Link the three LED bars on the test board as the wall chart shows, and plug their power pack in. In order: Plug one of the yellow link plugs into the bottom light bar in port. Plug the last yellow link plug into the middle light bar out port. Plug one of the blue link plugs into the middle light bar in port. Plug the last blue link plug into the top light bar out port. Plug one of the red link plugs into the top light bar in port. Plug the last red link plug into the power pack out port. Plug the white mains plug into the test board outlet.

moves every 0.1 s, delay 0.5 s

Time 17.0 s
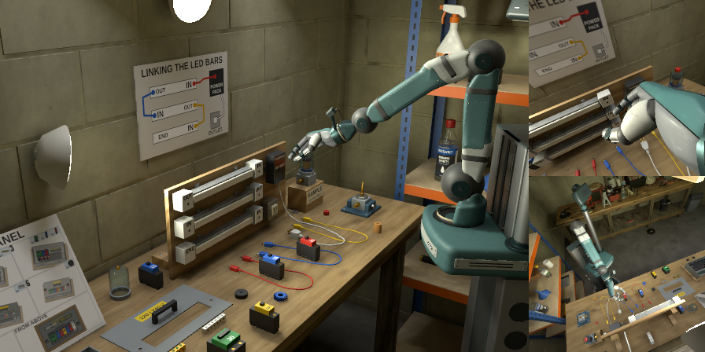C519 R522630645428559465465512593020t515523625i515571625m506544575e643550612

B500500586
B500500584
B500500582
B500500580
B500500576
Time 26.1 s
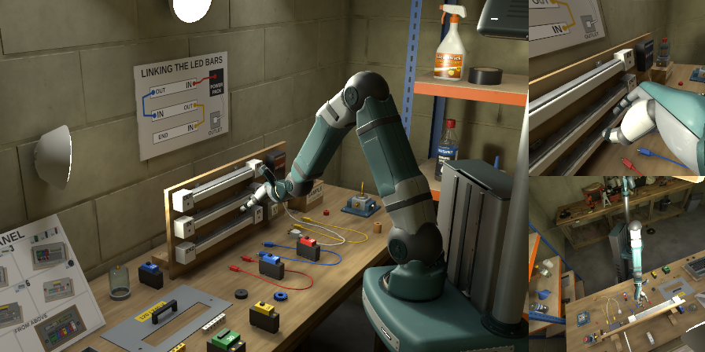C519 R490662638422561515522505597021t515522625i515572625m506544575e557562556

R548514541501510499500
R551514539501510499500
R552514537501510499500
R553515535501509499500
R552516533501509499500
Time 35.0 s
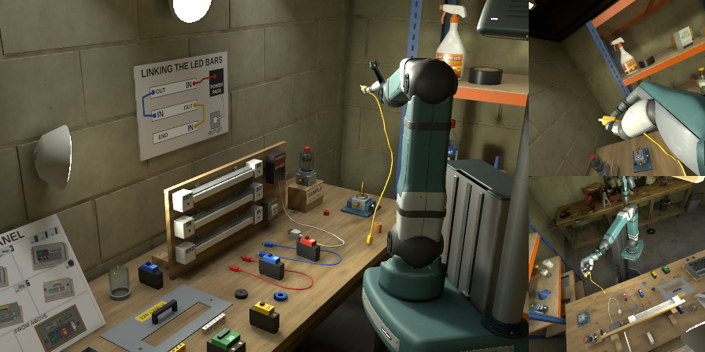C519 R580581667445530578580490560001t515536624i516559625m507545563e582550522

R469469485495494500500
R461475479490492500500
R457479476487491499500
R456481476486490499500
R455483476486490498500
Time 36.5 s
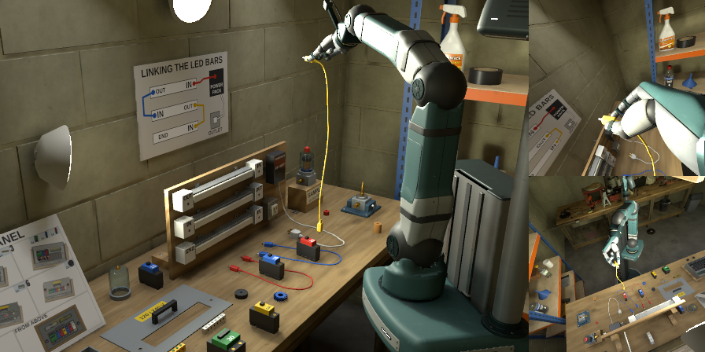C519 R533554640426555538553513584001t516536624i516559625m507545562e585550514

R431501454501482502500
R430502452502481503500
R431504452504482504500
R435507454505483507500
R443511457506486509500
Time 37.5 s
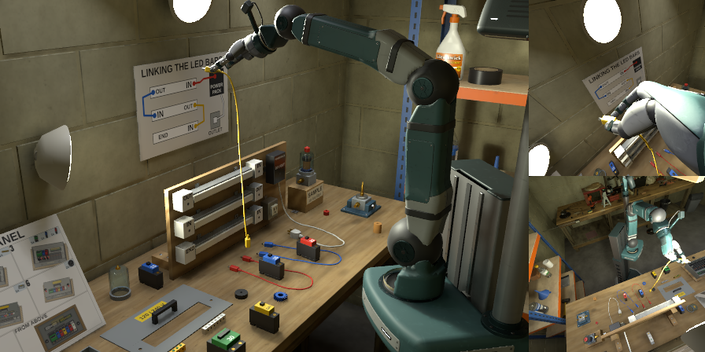C519 R468555596417555490496512599001t516536624i516559625m507545562e583550520

R502538496504499508500
R510538507501502504500
R516535517498505500500
R518531522497506497500
R518529523496506497500
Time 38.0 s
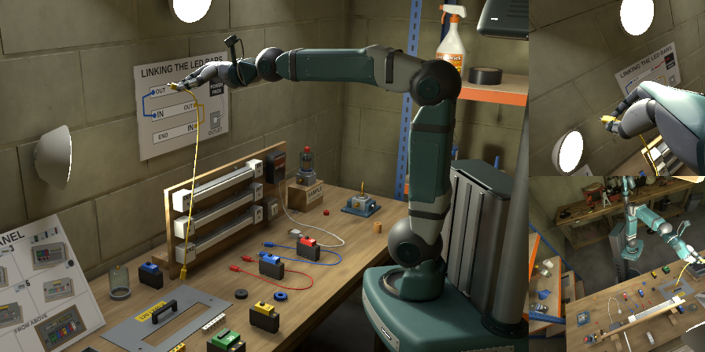C519 R452564581409537484481495598001t516536624i516559625m507545562e584550519

R520529526496507497500
R523529528496508497500
R525530530495508497500
R525531531495509497500
R526533532495509496500
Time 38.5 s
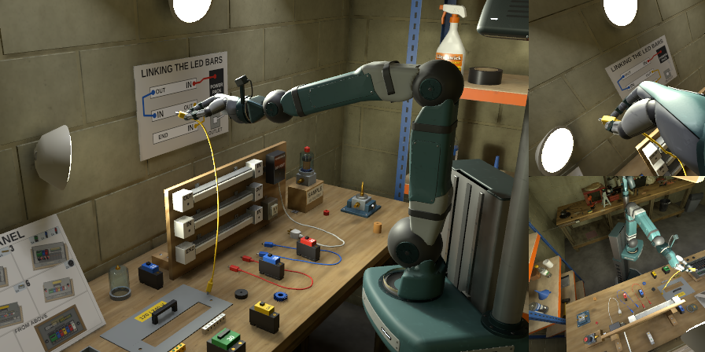C519 R457583585406532489486493599001t516536624i516559625m507545562e585550519

R527535533494509496500
R527537534494510497500
R528538534493510497500
R528539534492510496500
R528540534492510496500
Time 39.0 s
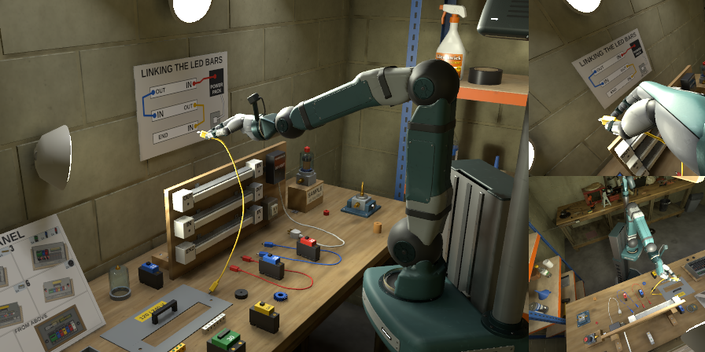C519 R470600601407536500501502600001t516536624i516559625m507545562e582550521

R528541534492510497500
R527542534491510497500
R527543533490510497500
R528543532491510497500
R528544532491510497500
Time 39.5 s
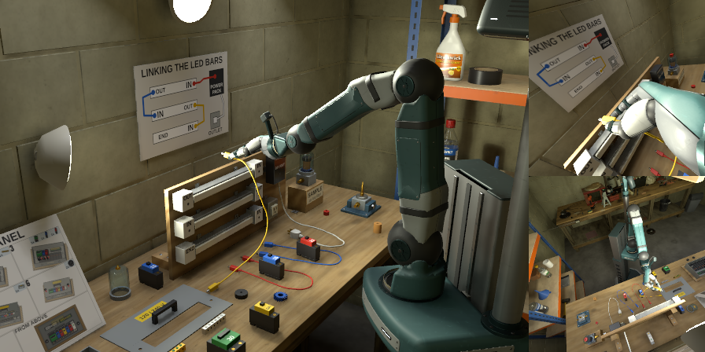C519 R482618617410542511518513598001t516536624i516559625m507545562e577550526

R527544531492509497500
R526544529492509498500
R526544528493509499500
R525544527493509499500
R524544526493508499500
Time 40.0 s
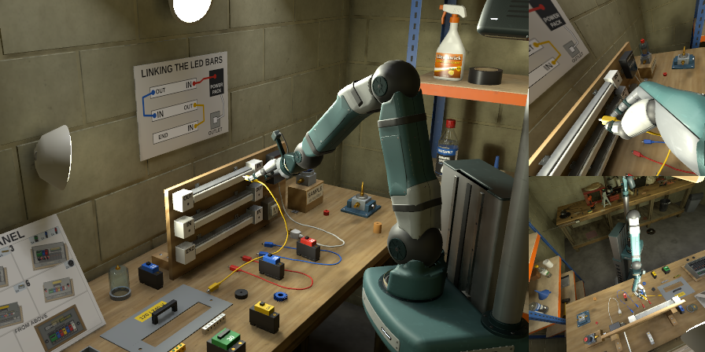C519 R496641634415549519536527589001t516536624i516559625m507545562e569554541

R521544525494507499500
R515540525495505499500
R502532525496503499500
R491524523
R486515518499499500500
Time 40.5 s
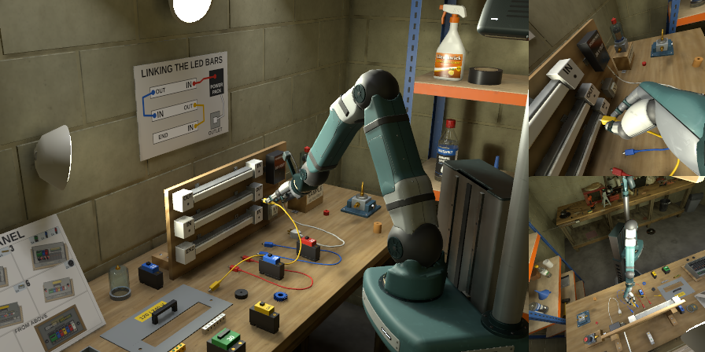C519 R508665649420555525550538578001t516536624i516559625m507545562e563562559

R488507512
R494502506500499500500
hold
hold
hold
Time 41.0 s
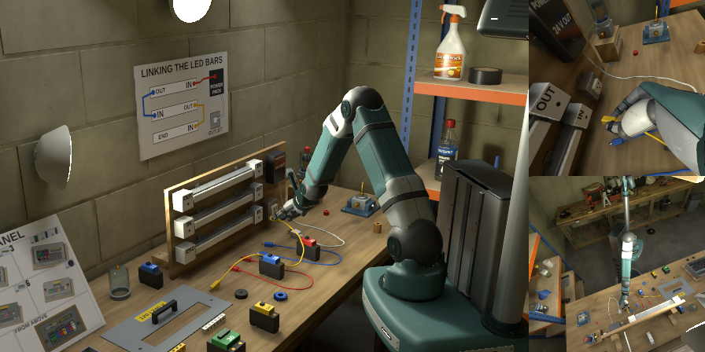C519 R512684662423558526557543570001t516536624i516559625m507545562e559574575

Rt500516494
hold
hold
hold
hold
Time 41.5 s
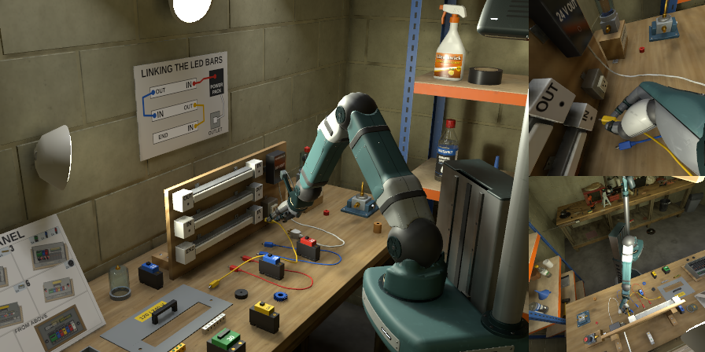C519 R508686665423559525556544571001t516536624i516559625m507545562e557578578

R497499502500499499500
R493499505499498499500
R491500506
R491500506
R492500505
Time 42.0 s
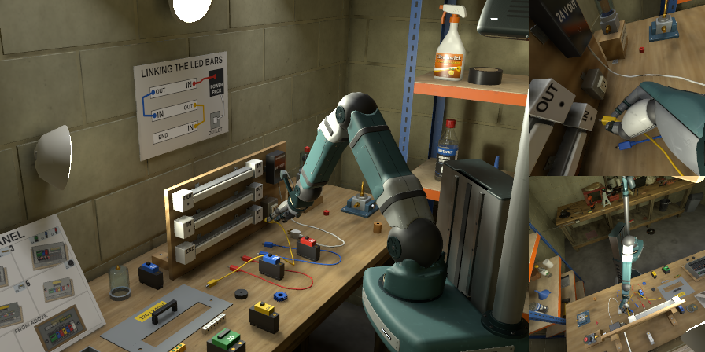C519 R508686665423559525556543571001t515536624i516559625m507545562e557577578

R493500505499500500500
R495500503
hold
R496500500
Rt504515495
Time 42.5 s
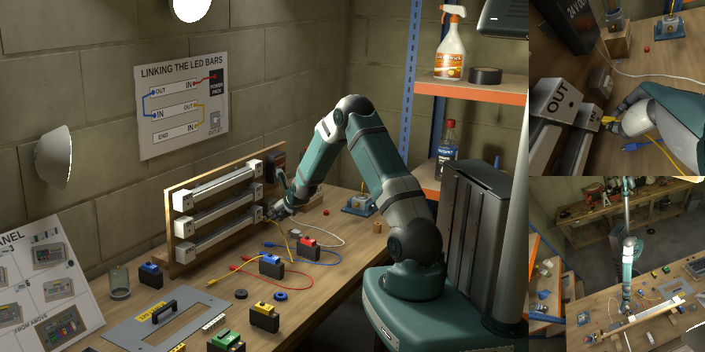C519 R505686667423560523555544571001t515536624i516559625m507545562e555579578

R497499501
hold
hold
R497500501
Rt503518493i504481492
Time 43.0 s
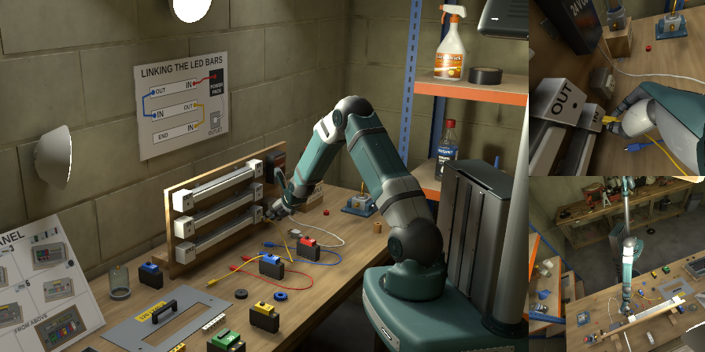C519 R504686668423560522555545571001t514536624i516559625m507545562e555580579

Rt503523491i504476490
R497499502t503524490
R496499502i502475489
R494499502t504523490i501475488
R493499502501499500500
R492499502
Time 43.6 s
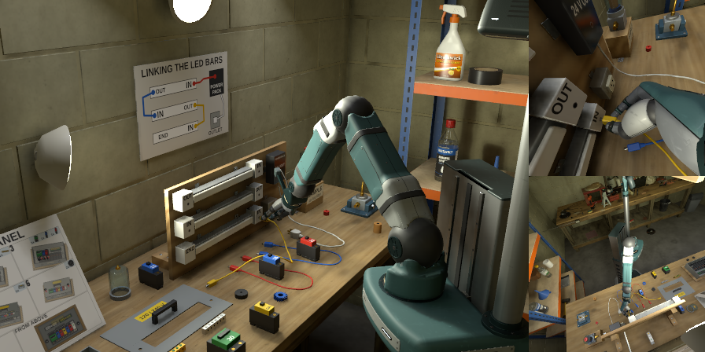C519 R504686668423560522555545571001t515536624i518559625m507545562e555580579

R491499503
R491500504
R491500504
Rt505523490i504475489
hold
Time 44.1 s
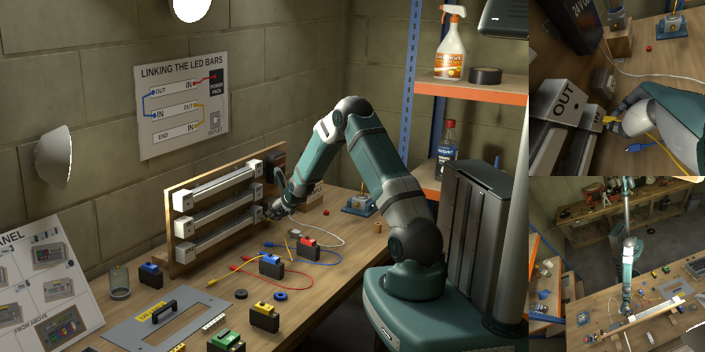C519 R504686668423560522555544571000t514537624i517559625m507545562e555580579

hold
hold
R496500501500500500500t503512496i502487496
R499500500t500499500i500499500
Rt500498500i500502500
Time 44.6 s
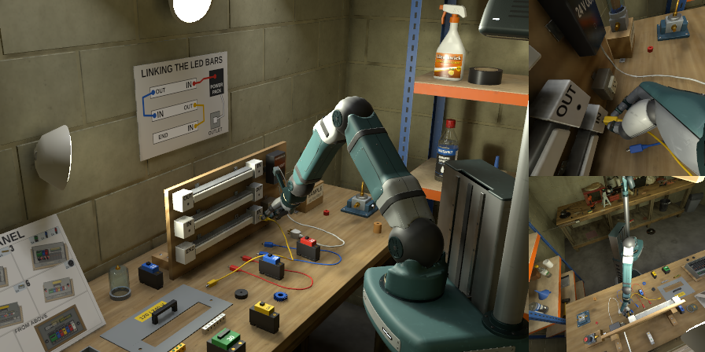C519 R503686669423560522555544571000t512538623i516560625m507545562e554580579

R499500500t500497500i500502500
R501501499501500501500
R503501499503500501500
R504501498503500501500i500499500
R503501497503500501500
R503501497503500501500
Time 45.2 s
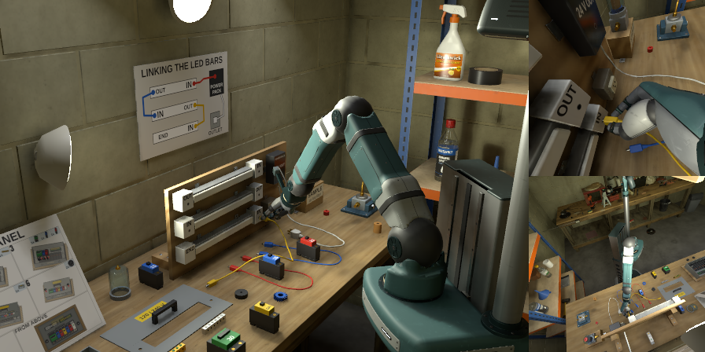C519 R503686669423560522555544571003t512536623i515562626m507545562e555580579

R503502498504500501500
R503501498504500501500
R502502497503500501500t500501500
R502501497503500501500
R502501498503500501500
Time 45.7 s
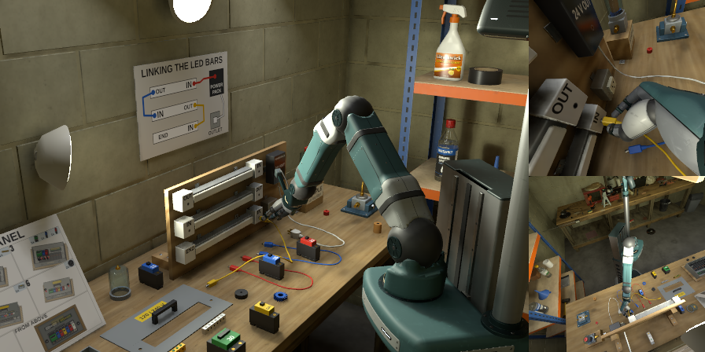C519 R504686668422558524554542573005t512534623i515563626m507545562e555580579

R503502498503500501500
R503502498503500501500
R501501498502500501500t501498500m500500502
R500500499t502497501m500497504
Rt502497501i500501500m500500505
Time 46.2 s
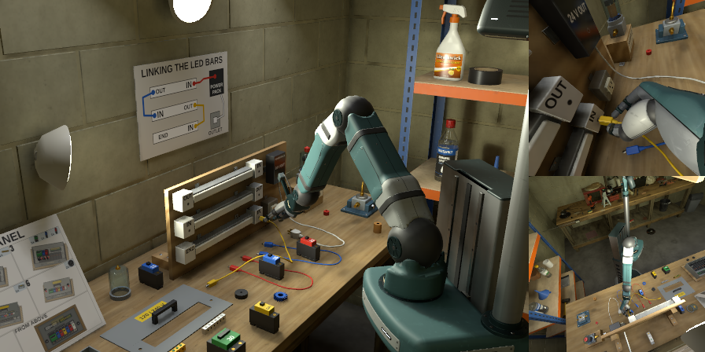C519 R506687667421555528553539575005t512534623i515562626m507545562e555580579

Rt502498501m500498506
Rt501499500m500500507
Rt501499500
Rm499501504
hold
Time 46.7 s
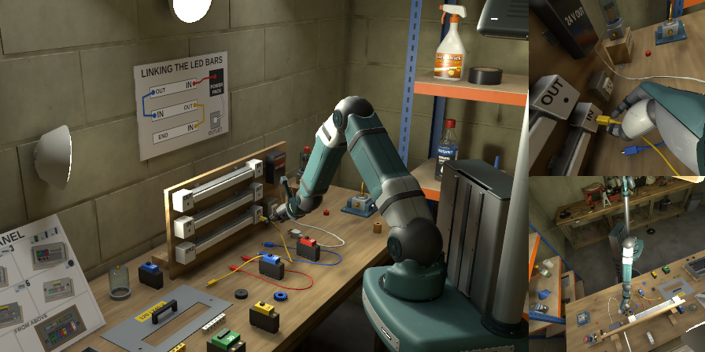C519 R506687666420553530553537577005t513533624i515562626m507544564e555580580

hold
R500501500
hold
hold
hold
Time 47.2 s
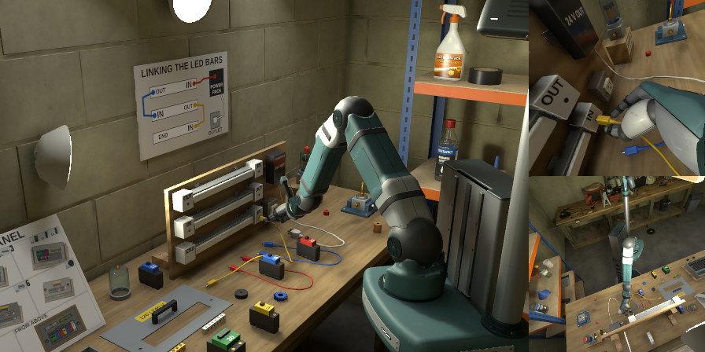C519 R506687666420553530553537577008t515531624i516564626m506543573e555580580

Rt500505500i500494500
hold
Rt500505500i500494500
Rt500505500i501494500
Rt501502499i501496499
Rt501506498i501492497m500500498
R499500501i501493497m501500497
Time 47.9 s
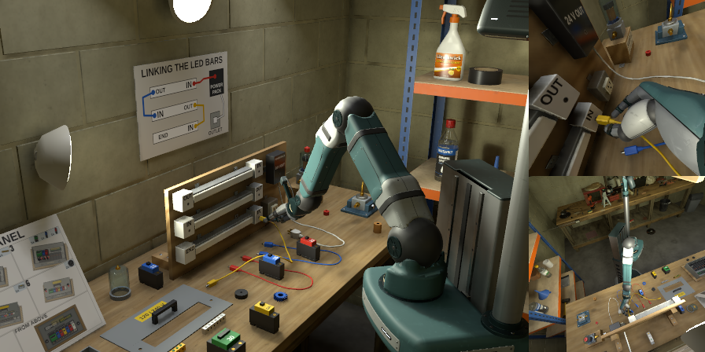C519 R506687666420553530553537577006t515532624i516562626m506543574e555580580

R497499502t501508498i501493498
R495498503m500500497
R493498504500499500500m500500497
R491499504m500500497
R489499505501499500500i501492497
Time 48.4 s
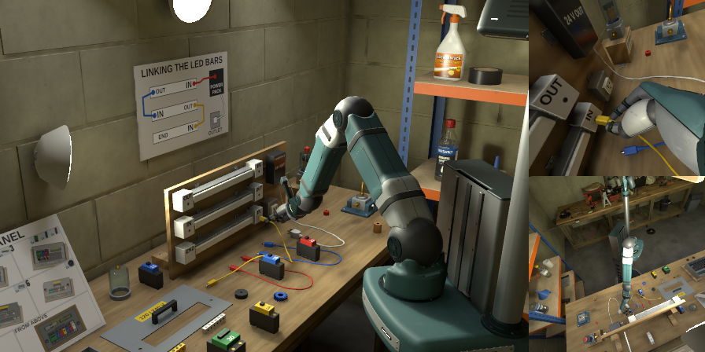C519 R507687666420553530553537577000t515535624i516556626m506544574e555580580

R490499506t504508498i502490497
Rt507509498
Rt506508498m500500499
R493500505
hold
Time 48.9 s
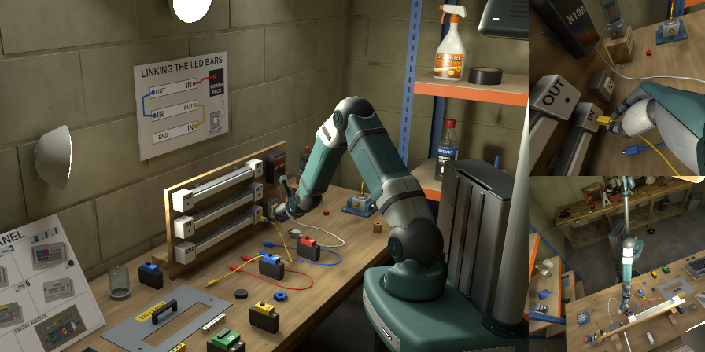C519 R506687667420553529553537577000t513536624i516557626m506544569e555581580

hold
Rt507510498i502487496m500500499
hold
Rt507512497i502485495m500500499
R496501505t507513496i502485494
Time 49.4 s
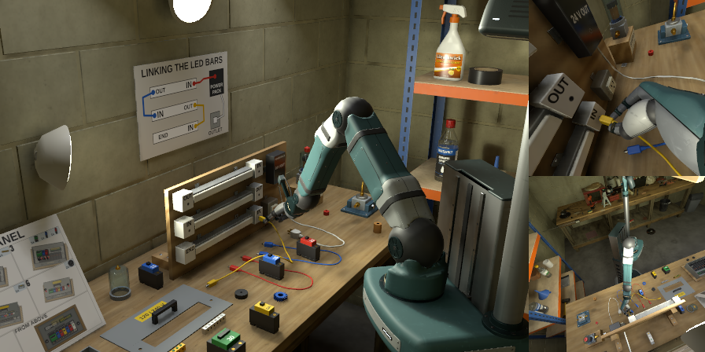C519 R505687667420553529552537577000t509536624i516558626m507544567e554581580

R498500505t508515496i503483494
R499500505t508516495i503483493
R499500505t508517495i503482493m500500499
R497500506t508518494i503481492
R496499507
